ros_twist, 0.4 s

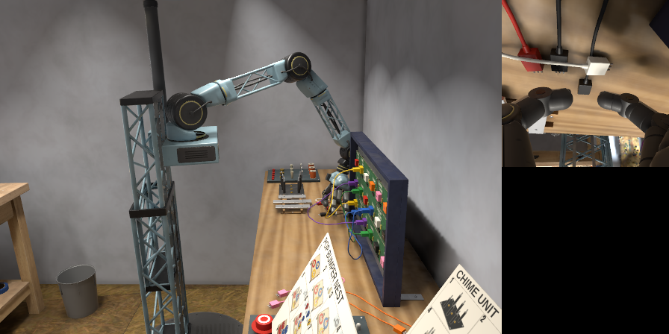R 657 133 37, -41 -11 -90, 13 -99 6, 30, tips 0 -28 158, 30 125 157, 0 25 160, -30 122 159. Base. Camera 187 -1568 753, 7 96 -28, 100 -9 -5

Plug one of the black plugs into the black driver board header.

twist: {linear: {x: -0.029, y: -0.012, z: -0.044}, angular: {x: -0.01, y: 0.01, z: -0.05}}
gripper: {position: 0.030}
thumb: {thumb_x: 0.000, thumb_y: 0.000, thumb_z: 0.000}
index: {index_x: 0.000, index_y: 0.000, index_z: 0.000}
middle: {middle_x: 0.000, middle_y: 0.000, middle_z: 0.000}
ring: {ring_x: 0.000, ring_y: 0.000, ring_z: 0.000}
cmd_vel: {linear: {x: 0.000, y: 0.000}, angular: {z: 0.000}}
